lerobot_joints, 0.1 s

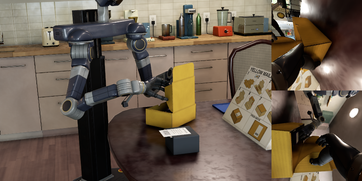R joints 54 37 -65 96 105 -66 -123, 491 -48 911, 65 62 -43, -55 78 30, 64, tips 16 8 125, 21 87 126, 4 86 125, -13 87 121, -28 89 109. L joints 62 18 -74 108 38 -68 -86, 489 119 774, 66 12 -74, -5 99 12, 4, tips 15 -36 124, 22 -56 126, 4 -55 125, -12 -52 122, -28 -52 109. Torso joints 485. Base. Camera 1571 -1430 1368, -66 71 -24, 74 67 -4
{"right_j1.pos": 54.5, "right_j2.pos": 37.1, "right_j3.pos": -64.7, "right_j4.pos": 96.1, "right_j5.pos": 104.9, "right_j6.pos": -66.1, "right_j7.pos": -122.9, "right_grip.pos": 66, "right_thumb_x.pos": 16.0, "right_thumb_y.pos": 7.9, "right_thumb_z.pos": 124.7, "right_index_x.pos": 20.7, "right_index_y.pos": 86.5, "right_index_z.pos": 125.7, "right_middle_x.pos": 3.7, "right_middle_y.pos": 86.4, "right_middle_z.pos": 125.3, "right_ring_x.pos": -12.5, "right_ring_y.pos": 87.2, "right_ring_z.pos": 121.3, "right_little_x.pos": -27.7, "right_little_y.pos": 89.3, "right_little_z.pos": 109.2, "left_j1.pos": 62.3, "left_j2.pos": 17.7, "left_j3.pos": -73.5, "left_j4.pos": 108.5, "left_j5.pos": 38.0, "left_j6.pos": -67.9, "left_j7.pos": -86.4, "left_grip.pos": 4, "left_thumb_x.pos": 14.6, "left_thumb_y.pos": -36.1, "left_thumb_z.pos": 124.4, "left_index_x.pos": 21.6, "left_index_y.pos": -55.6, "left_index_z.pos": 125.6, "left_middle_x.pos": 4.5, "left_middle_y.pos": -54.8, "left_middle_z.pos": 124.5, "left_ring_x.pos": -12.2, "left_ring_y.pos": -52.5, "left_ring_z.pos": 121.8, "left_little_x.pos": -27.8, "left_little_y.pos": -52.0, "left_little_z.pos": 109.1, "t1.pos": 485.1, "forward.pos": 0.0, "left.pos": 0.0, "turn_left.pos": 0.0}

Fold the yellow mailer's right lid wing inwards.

{"right_j1.pos": 49.4, "right_j2.pos": 39.9, "right_j3.pos": -66.3, "right_j4.pos": 97.6, "right_j5.pos": 96.9, "right_j6.pos": -57.1, "right_j7.pos": -113.4, "right_grip.pos": 63, "right_thumb_x.pos": 15.9, "right_thumb_y.pos": 10.6, "right_thumb_z.pos": 125.0, "right_index_x.pos": 20.7, "right_index_y.pos": 86.7, "right_index_z.pos": 125.7, "right_middle_x.pos": 3.8, "right_middle_y.pos": 87.0, "right_middle_z.pos": 125.3, "right_ring_x.pos": -12.4, "right_ring_y.pos": 86.8, "right_ring_z.pos": 121.5, "right_little_x.pos": -27.6, "right_little_y.pos": 89.3, "right_little_z.pos": 109.2, "left_j1.pos": 62.7, "left_j2.pos": 17.1, "left_j3.pos": -73.9, "left_j4.pos": 107.7, "left_j5.pos": 37.7, "left_j6.pos": -67.5, "left_j7.pos": -87.2, "left_grip.pos": 0, "left_thumb_x.pos": 19.0, "left_thumb_y.pos": -60.1, "left_thumb_z.pos": 114.5, "left_index_x.pos": 20.2, "left_index_y.pos": -42.1, "left_index_z.pos": 120.5, "left_middle_x.pos": 4.1, "left_middle_y.pos": -50.9, "left_middle_z.pos": 122.9, "left_ring_x.pos": -12.1, "left_ring_y.pos": -48.9, "left_ring_z.pos": 120.1, "left_little_x.pos": -27.7, "left_little_y.pos": -52.0, "left_little_z.pos": 109.1, "t1.pos": 484.5, "forward.pos": 0.0, "left.pos": -0.1, "turn_left.pos": 0.0}
